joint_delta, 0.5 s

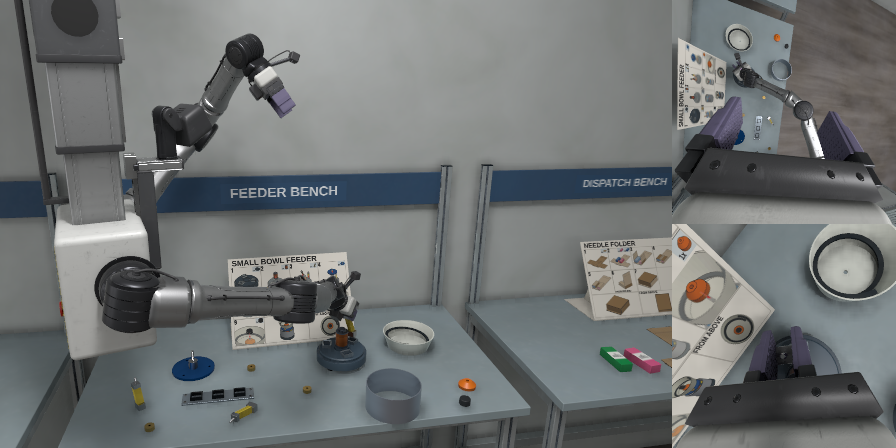R joints 78 -2 -106 52 58 -32 -135, 705 111 142, 60 38 -71, 53 -85 0, 20. L joints 134 18 -71 71 105 -99 52, 470 45 803, 50 -32 -80, -27 -94 20, 94. Torso joints 451. Base. Camera -17 -1277 922, 42 86 -29, 90 -43 2

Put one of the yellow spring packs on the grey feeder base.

R495498499495497503501480 B500500500
